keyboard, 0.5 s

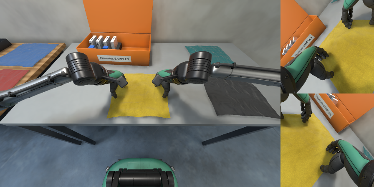R 97 348 282, 0 100 -2, -34 2 94, 58, tips 15 10 124, 21 83 125, 4 83 125, -13 84 121, -28 86 110. L -100 348 280, -1 100 0, -34 -1 -94, 57, tips 14 -11 125, 21 -83 126, 4 -83 125, -13 -84 121, -28 -86 110. Base. Head 0 38. Camera 369, 0 80 60, 100 0 0

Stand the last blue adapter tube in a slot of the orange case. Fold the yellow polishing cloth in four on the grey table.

R> f5 s1 x1 L> f6
